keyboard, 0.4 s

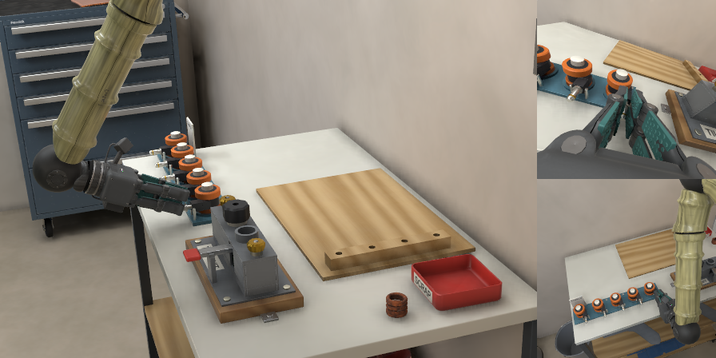R -213 634 1482, 87 43 26, 29 0 -96, 10. Camera 686, -2 38 93, 100 6 0

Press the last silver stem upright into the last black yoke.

> d16 f2 w5 x10
